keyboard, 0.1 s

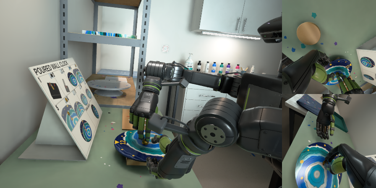R 42 271 561, 0 100 1, -32 1 -95, 9, tips 15 35 125, 24 58 126, 6 59 125, -10 40 66, -21 39 59. L 56 254 442, -33 25 91, 8 -95 29, 35, tips 15 -23 124, 21 -72 125, 4 -74 126, -12 -76 122, -27 -80 110. Base. Camera 1181, 2 24 97, 100 -9 0

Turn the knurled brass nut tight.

R> f1 q10 x1 L> x1
